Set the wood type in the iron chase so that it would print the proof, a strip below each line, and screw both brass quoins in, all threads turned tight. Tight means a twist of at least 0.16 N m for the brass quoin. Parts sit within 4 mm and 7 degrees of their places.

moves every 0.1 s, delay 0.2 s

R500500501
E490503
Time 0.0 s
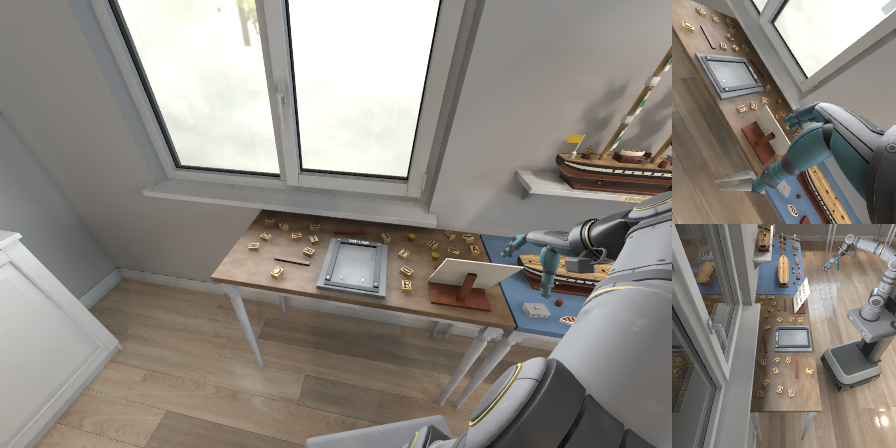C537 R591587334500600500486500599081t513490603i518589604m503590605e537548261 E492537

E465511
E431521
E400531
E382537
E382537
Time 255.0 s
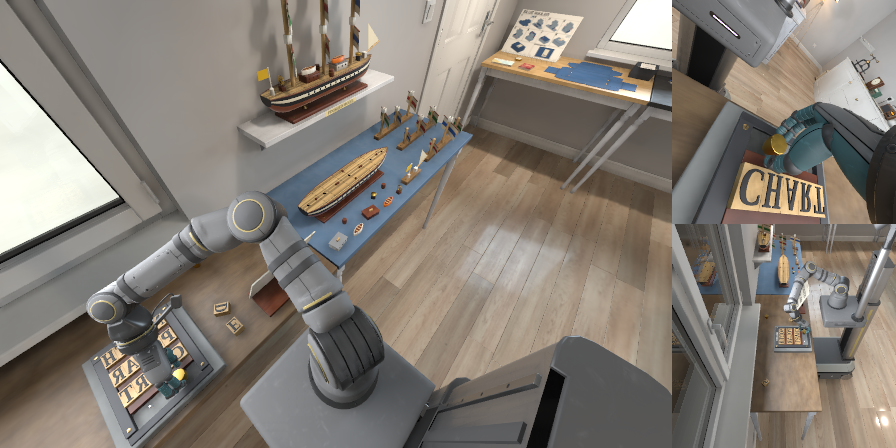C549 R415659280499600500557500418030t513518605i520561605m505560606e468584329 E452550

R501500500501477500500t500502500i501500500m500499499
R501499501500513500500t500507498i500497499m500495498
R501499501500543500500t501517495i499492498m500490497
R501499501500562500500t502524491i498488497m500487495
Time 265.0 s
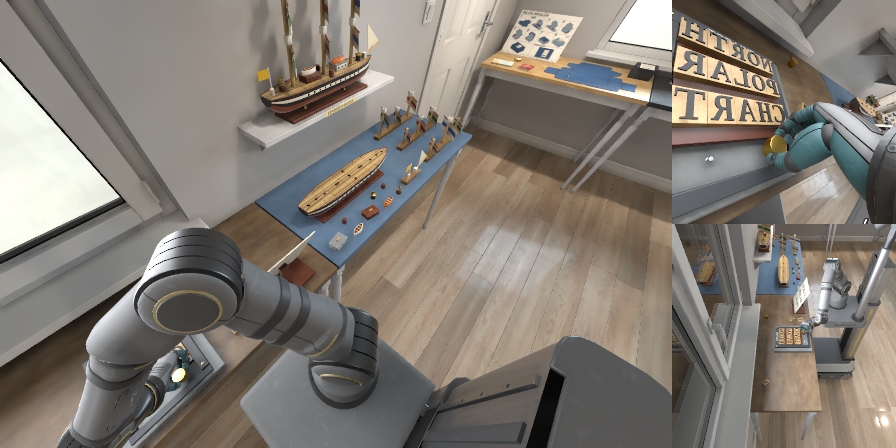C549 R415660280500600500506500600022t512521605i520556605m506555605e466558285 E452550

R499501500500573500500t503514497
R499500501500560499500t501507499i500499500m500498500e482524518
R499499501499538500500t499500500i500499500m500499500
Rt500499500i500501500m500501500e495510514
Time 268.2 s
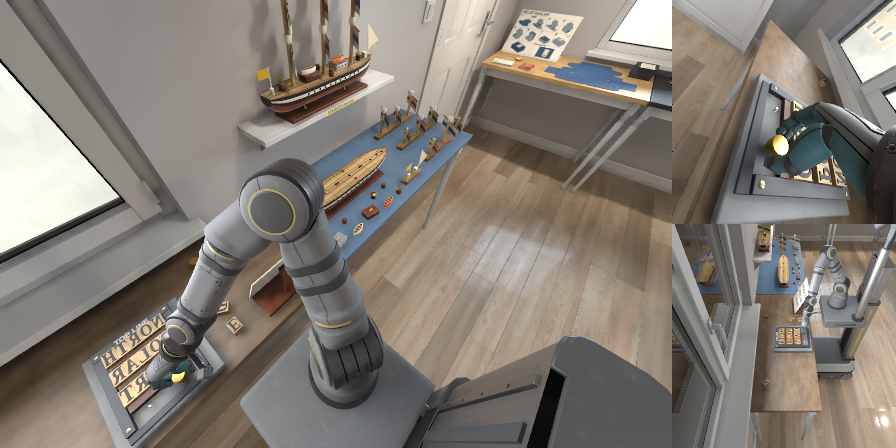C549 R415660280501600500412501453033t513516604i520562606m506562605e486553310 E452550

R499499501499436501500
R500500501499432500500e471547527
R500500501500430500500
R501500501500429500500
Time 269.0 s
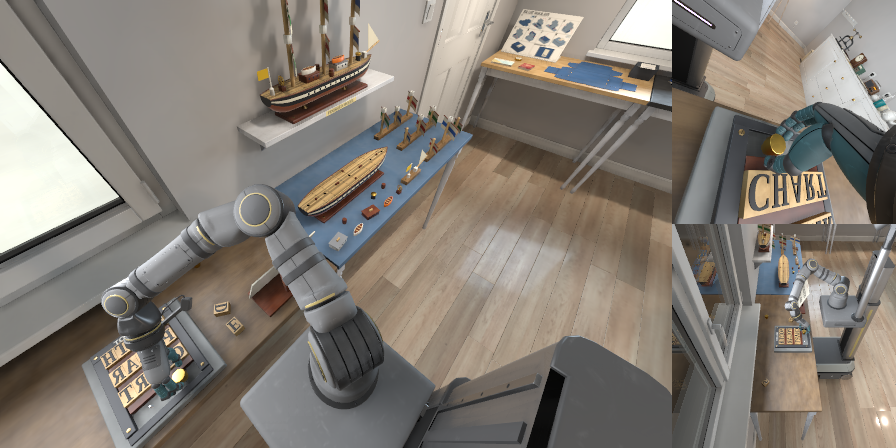C549 R414659280499600499539500408033t513516604i520562606m506562605e471581330 E452550

R501501500501450500500t500504500i500499499m500495500
R501500500501476500500t500504500i500500499m500501500
R501500501500513500500t500504499i500494499m499498499
R501500501500543500500t501512497i499490498m499493497
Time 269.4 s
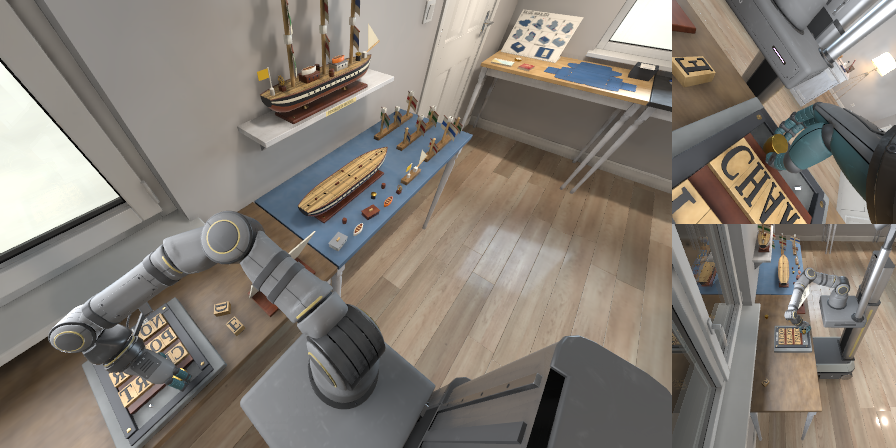C549 R415660280500600499589500455024t513521604i520558606m506558605e458588321 E452550

R501500501500562500500t502519494i498487497m499489496
R500499501500570500500t503520493i498487496m500489496e543480530
R500499501499573500500t503521492i498487496
R500499501499574500500t504523492i498486496m500489496
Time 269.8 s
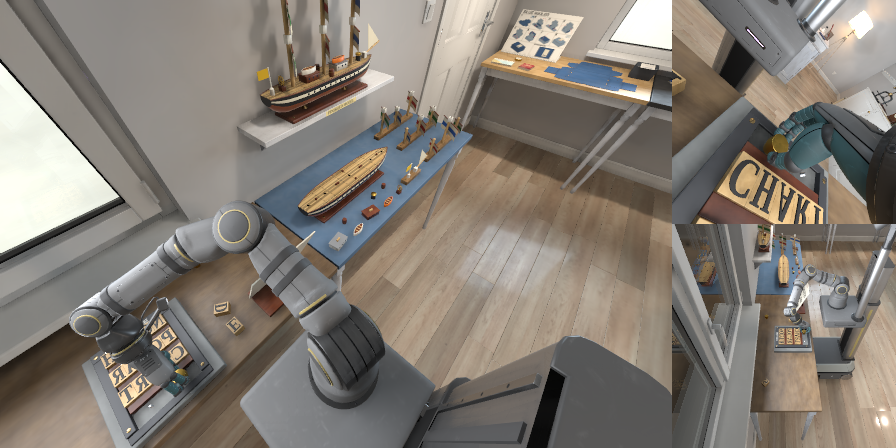C549 R415660280499600500562501422020t512523604i520556605m505556604e462586325 E452550

R500499501499574500500t503521493
R500499501499573500500t503519494i498487497m500491497
R500499501499570500500t502517495i498489497m500493498
R500500501499566500500t502514496i498491497m500494498
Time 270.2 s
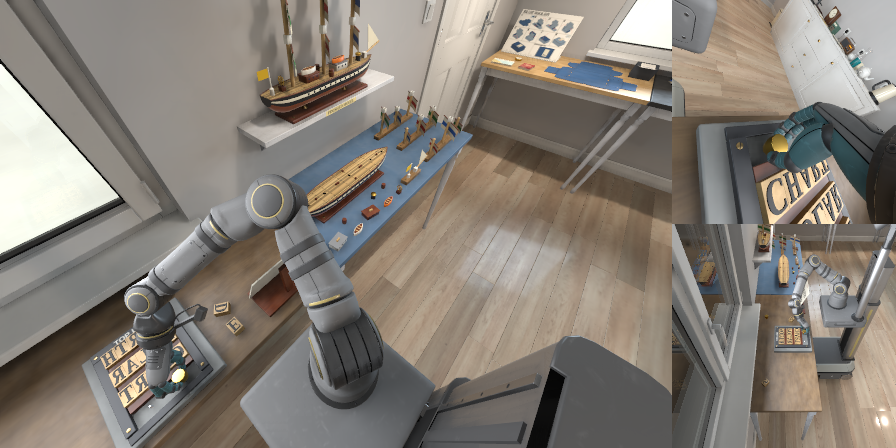C549 R415660280500600501495501400020t512523604i520556605m505556605e477576331 E452550

R500500501499560500500t502512497i498492498m499496499
R500500501500555500500t502510498i499494498m500497499
R500500501500551500500t502508498i499495499m500498499
R500500501500549500500
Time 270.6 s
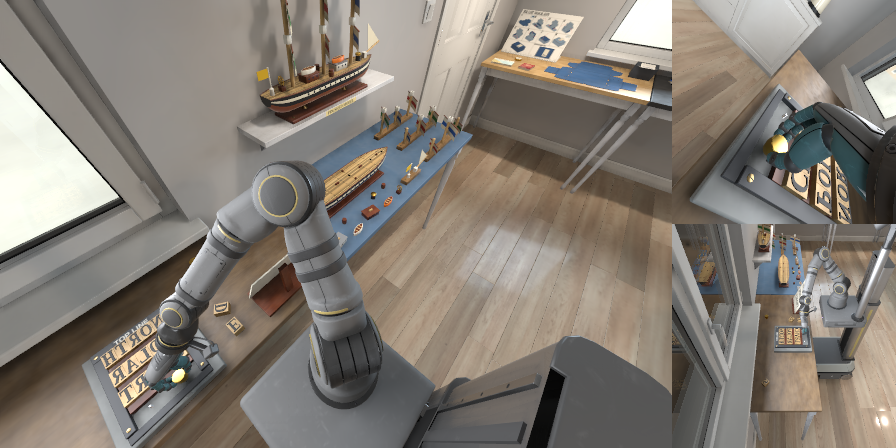C549 R415660280500600500422500438021t512522604i520555606m505555605e486561322 E452550

R500500501500548501500
R499499501500548501500t503511497i499493498m500496499e495485438
R499498501500550501500t503514497i499492498m500495499
R499498501500551500500t503516496i498492498
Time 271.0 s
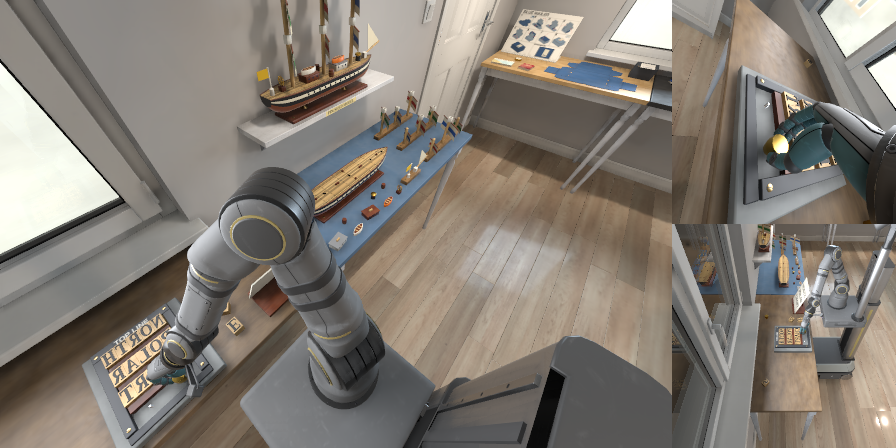C549 R415661280500600499401500489021t512522604i520555606m505556605e484550301 E452550

R500499501501552500500
R500500501501553499500t503515496i499494498m500497499
R500500500500555499500t503513497i499495498m500499499
R500500500499558499500t503511498i499496499
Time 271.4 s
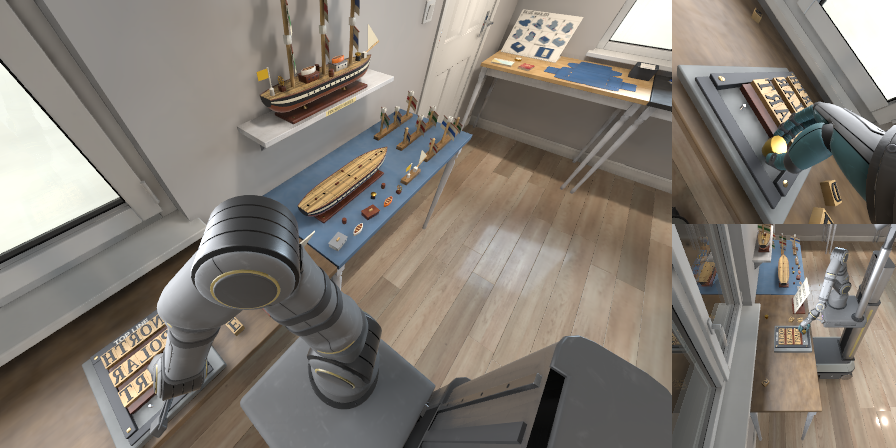C549 R414660280499600499411499546021t512520605i520554606m505554605e482549287 E452550

R500500500499562499500t503510498m500500499
R500500499499567499500t503511498
R500500499499570499500
R499500499499571499500t502513497m500499501
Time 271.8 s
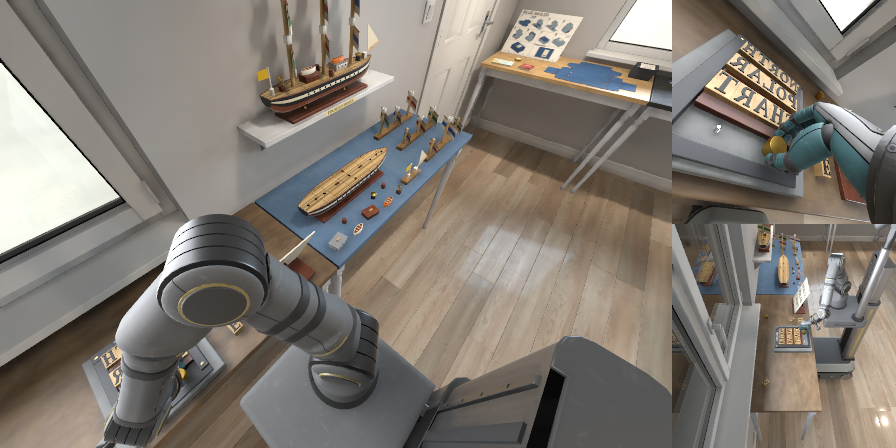C549 R415660280499600500459500591022t513520605i520554606m506555604e473553285 E452550

R500501500499572499500
R500501500499572499500
R501501500499572499500t504509498m500496499
R500501500500568499500t504506499i499496499m500497499e478528519
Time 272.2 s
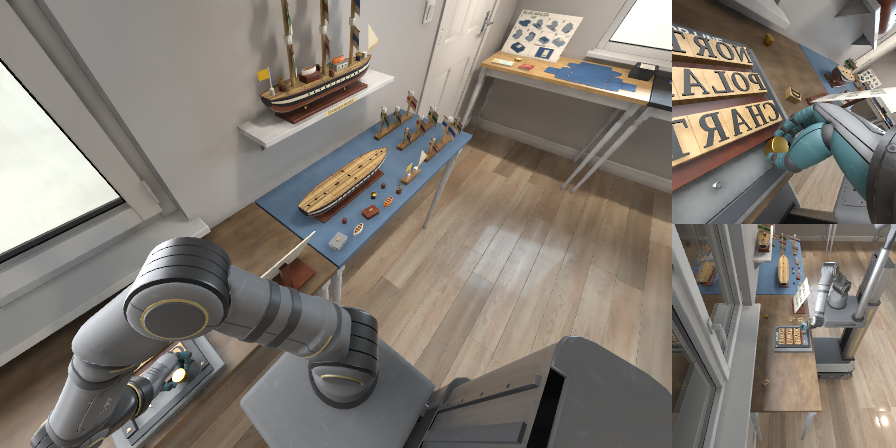C549 R415660280499600500528501596021t512522604i520554606m506557606e462562284 E452550

R501500500500549499500t501502500i500499500m500499500
Rt499499500i500501500m500501500e492513518
Rt499499500
R500499500499502500500t499498500i500501500m500502500
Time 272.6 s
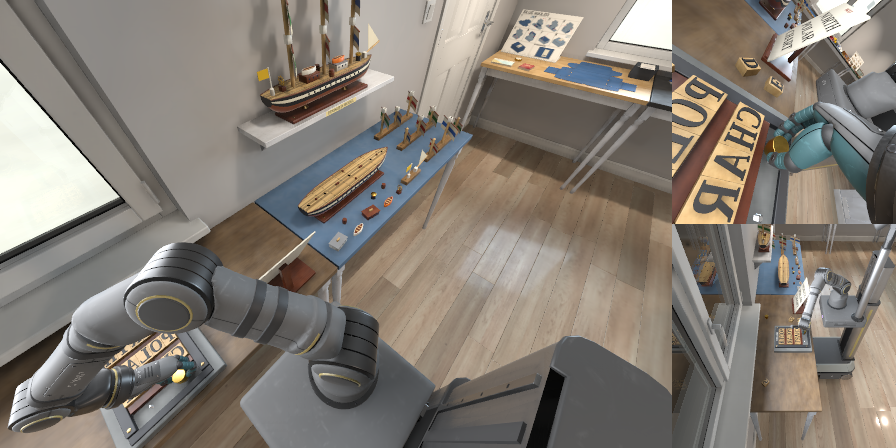C549 R415660280500600500589500546023t512521604i520555606m506558606e454570289 E452550

Rt499497500i500502500m500503500
Rt500495500i499506500m500505500
Rt501497500i499507499m500503499
Ri500504499
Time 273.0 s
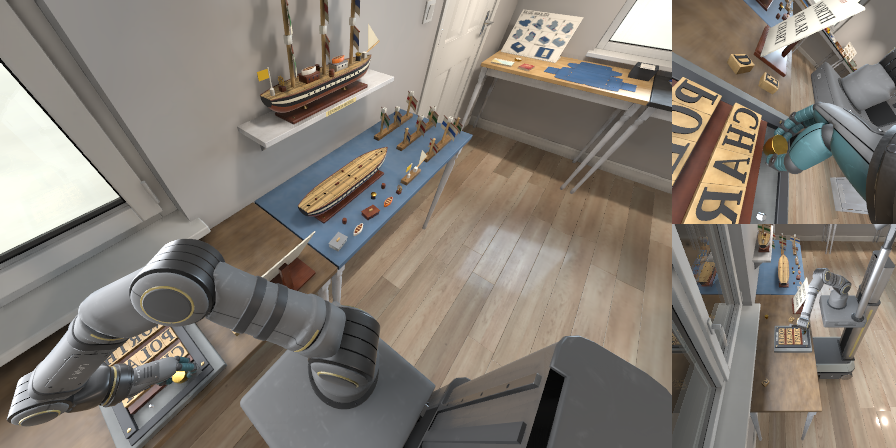C549 R415660280500600500591500542028t511519605i520558606m506560606e453572292 E452550

Rm499500499
Ri500499500
Ri500499500
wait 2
R500500502500477500500
R500501502500453500500
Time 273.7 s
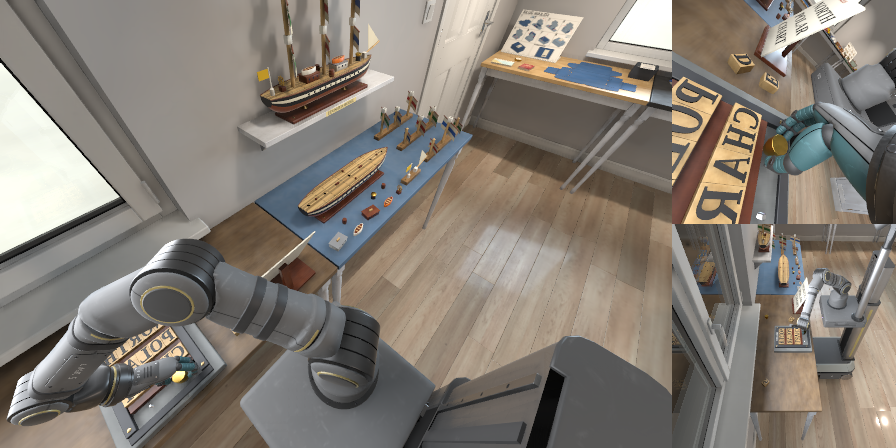C549 R415660280500600500591500542033t512516605i520562605m505563605e453572292 E452550

R500501501500433500500
R500501500501431500500t501503500i500498500m500498500
R500500499501449500500t501509500i500492500m500492500
R500499500501472500500t501503500i500498500m500498500
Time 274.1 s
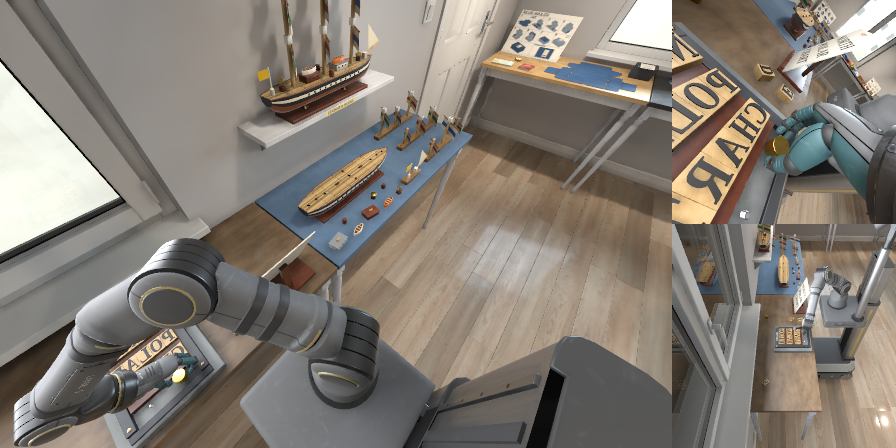C549 R415661280500600499567501574033t512516605i520562605m505563605e456569290 E452550

R500499500t501514497i499494499m500494498
Rt502525491i499490497m500489496
Rt503533485i498485495m500485494
hold
